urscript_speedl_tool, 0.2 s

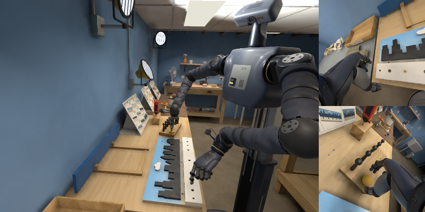R 121 543 1280, 0 100 0, 11 0 99, 52, tips 15 13 124, 24 80 125, 6 80 125, -10 40 66, -22 39 60. L 196 491 610, 0 100 0, 91 0 41, 52, tips 15 -1 125, 15 -92 126, 6 -44 74, -10 -40 66, -22 -39 60. Base. Camera 614, 1 27 96, 100 -4 0

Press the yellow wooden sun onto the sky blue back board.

speedl(in_tool([0.001, -0.002, 0.081, 0.00, 0.00, 0.00]), a=5) # right
rq_move(116) # right
set_thumb([0.000, 0.000, 0.000]) # right
set_index([0.000, 0.000, 0.000]) # right
set_middle([0.000, 0.000, 0.000]) # right
set_ring([0.000, 0.000, 0.000]) # right
set_little([0.000, 0.000, 0.000]) # right
speedl(in_tool([0.000, 0.000, 0.000, 0.00, 0.00, 0.00]), a=5) # left
rq_move(120) # left
set_thumb([0.000, 0.000, 0.000]) # left
set_index([0.000, 0.000, 0.000]) # left
set_middle([0.000, 0.000, 0.000]) # left
set_ring([0.000, 0.000, 0.000]) # left
set_little([0.000, 0.000, 0.000]) # left
set_base([0.000, 0.000, 0.00])
